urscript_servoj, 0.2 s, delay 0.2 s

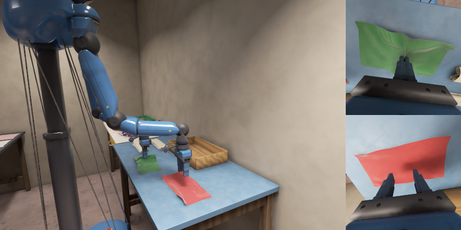R joints 18 10 75 0 -85 -20, 472 -344 82, 0 0 -100, -4 100 0, 51. L joints -34 -1 83 0 -82 34, 361 25 54, 0 0 -100, 1 100 0, 2. Torso joints 837. Base. Camera 92 -1197 541, 36 92 -17, 93 -37 -4
servoj([0.3182, 0.1725, 1.3118, 0.0014, -1.4806, -0.3563]) # right
rq_move(118) # right
servoj([-0.5982, -0.0204, 1.4551, -0.0003, -1.4344, 0.5894]) # left
rq_move(250) # left
set_torso([0.837])
set_base([0.000, 0.000, 0.0000])

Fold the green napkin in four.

servoj([-0.5979, -0.0251, 1.4923, -0.0003, -1.4688, 0.5895]) # left
rq_move(247) # left
set_base([0.000, 0.000, 0.0002])
